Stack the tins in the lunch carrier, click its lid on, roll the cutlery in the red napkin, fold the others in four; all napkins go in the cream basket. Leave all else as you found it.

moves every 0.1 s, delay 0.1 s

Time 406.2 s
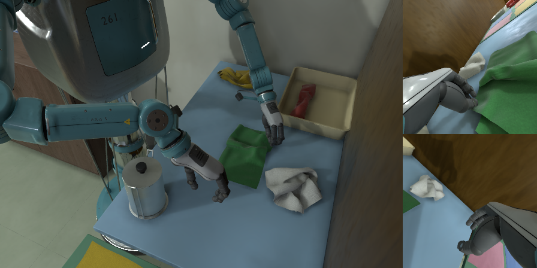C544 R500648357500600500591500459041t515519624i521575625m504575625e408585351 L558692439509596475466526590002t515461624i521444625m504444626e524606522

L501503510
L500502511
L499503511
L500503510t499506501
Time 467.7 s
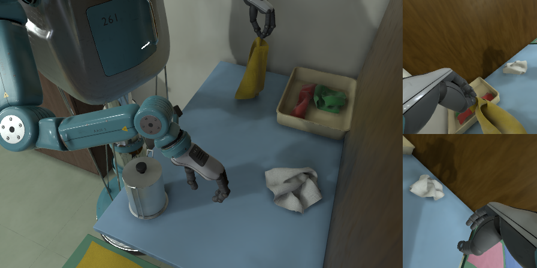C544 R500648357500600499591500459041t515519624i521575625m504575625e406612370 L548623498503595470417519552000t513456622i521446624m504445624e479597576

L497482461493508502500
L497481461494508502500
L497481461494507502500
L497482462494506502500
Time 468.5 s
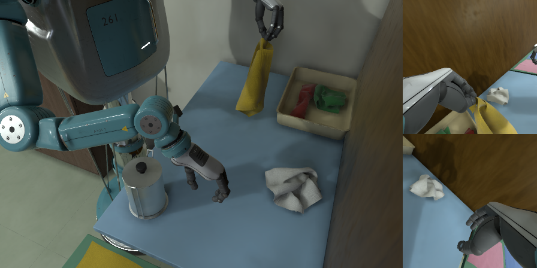C544 R500648357500600499591500459041t515519624i521575625m504575625e406612370 L545608464492589456426524563000t513456622i521446624m504445625e509590566

L496485465497500499500
L496485465496500499500
L496485464
L496485464497500499500
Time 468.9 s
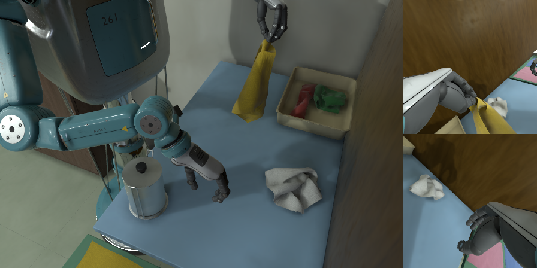C544 R500648357500600499591500459041t515519624i521575625m504575625e406612370 L543602449493588452427528562000t513456622i521446624m504445625e519594553

L496484464497500499500
L496484465497500499500
L497485467497501499500
L496487470497501499500m500509496
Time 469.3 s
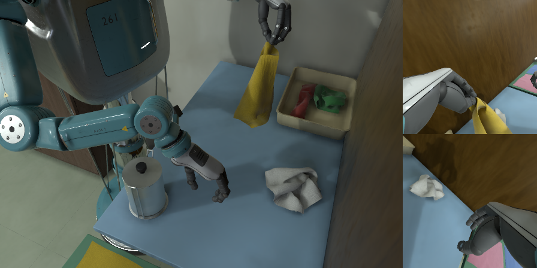C544 R500648357500600499591500459041t515519624i521575625m504575625e406612370 L542596436494586450427531561000t513456622i521446624m504445625e524599539

L497489475
L498492483
L499496491498500500500t506479490i499515493
L500498497
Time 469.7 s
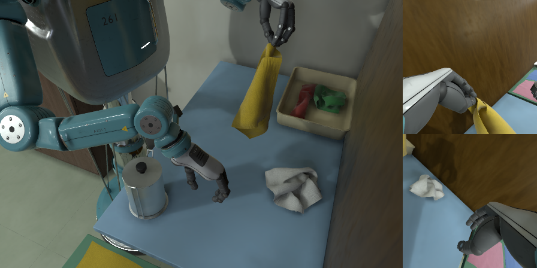C544 R500648357500600499591500459041t515519624i521575625m504575625e406612370 L541591425494585448428533561000t512456622i521446624m504446625e528601526

hold
L500500500
hold
hold
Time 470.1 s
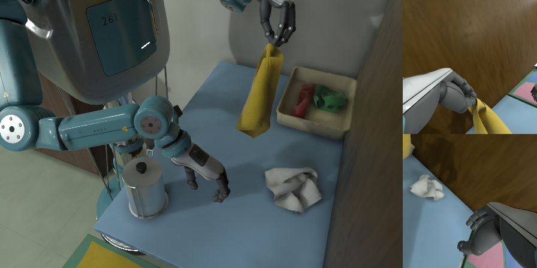C544 R500648357500600499591500459041t515519624i521575625m504575625e406612370 L541591424495584446428534560000t512456622i521446624m504446625e527601525

hold
hold
hold
hold
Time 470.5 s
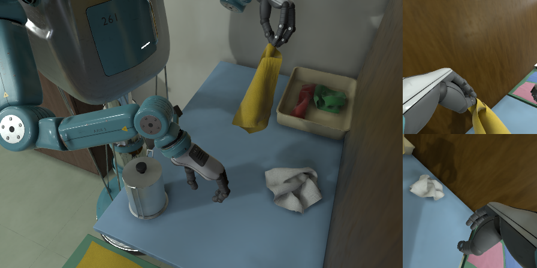C544 R500648357500600499591500459041t515519624i521575625m504575625e406612370 L541591424495584446428534560000t512456622i521446624m504446625e527601525

hold
hold
hold
hold
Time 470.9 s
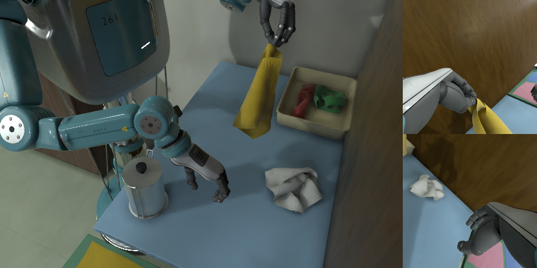C544 R500648357500600499591500459041t515519624i521575625m504575625e406612370 L541591424494584446428534560000t512456622i521446624m504446625e527601525

hold
hold
hold
hold
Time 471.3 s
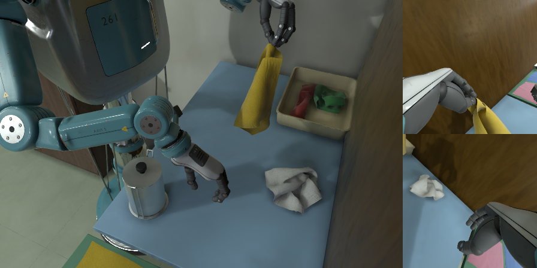C544 R500648357500600499591500459041t515519624i521575625m504575625e406612370 L541591424495584446428534560000t512456622i521446624m504446625e527601525

hold
hold
hold
hold
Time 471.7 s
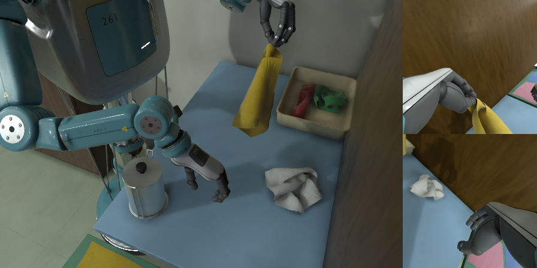C544 R500648357500600499591500459041t515519624i521575625m504575625e406612370 L541591424495584446428534560000t512456622i521446624m504446625e527601525

hold
hold
hold
hold
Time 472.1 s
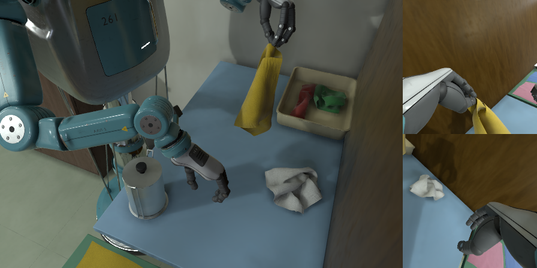C544 R500648357500600499591500459041t515519624i521575625m504575625e406612370 L541591424495584446428534560000t512456622i520446624m504446625e527601525

hold
hold
hold
hold
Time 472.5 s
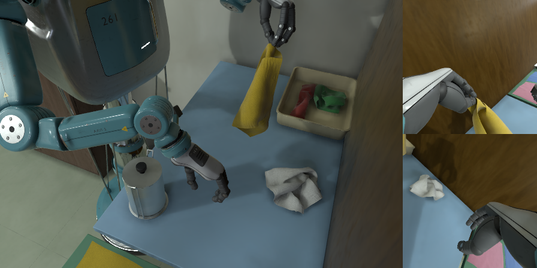C544 R500648357500600499591500459041t515519624i521575625m504575625e406612370 L541591424495584446428534560000t512456622i521446624m504446625e527601525

hold
hold
hold
hold
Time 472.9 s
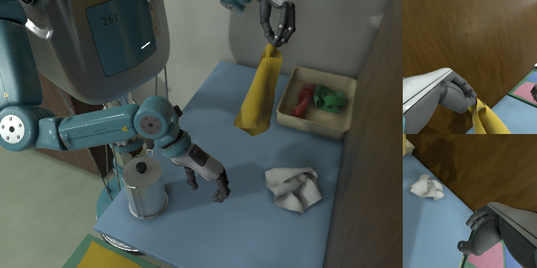C544 R500648357500600499591500459041t515519624i521575625m504575625e406612370 L541591424495584446428534560000t512456622i521446624m504446625e527601525

hold
hold
hold
hold
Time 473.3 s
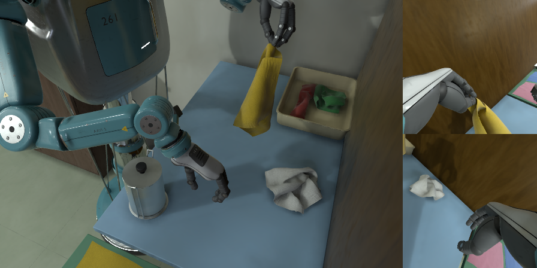C544 R500648357500600499591500459041t515519624i521575625m504575625e406612370 L541591424495584446428534560000t512456622i521446624m504446625e527601525

hold
hold
hold
hold
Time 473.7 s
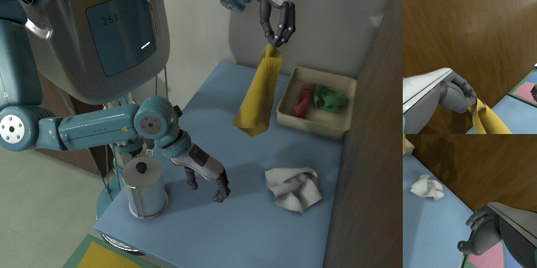C544 R500648357500600499591500459041t515519624i521575625m504575625e406612370 L541591424495584446428534560000t512456622i521446624m504446625e527601525

hold
hold
hold
hold
